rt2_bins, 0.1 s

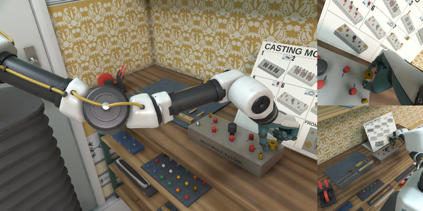R 501 -690 61, 5 -1 -100, 93 -37 5, 21, tips 16 23 124, 15 73 126, 7 45 73, -10 40 66, -21 39 59. Base. Camera -100 -854 522, 63 61 -48, 65 -75 -10

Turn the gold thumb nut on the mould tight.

0 128 128 128 128 128 128 205 128 130 128 128 126 128 128 128 128 128 128 128 128 128 128 128 128 128
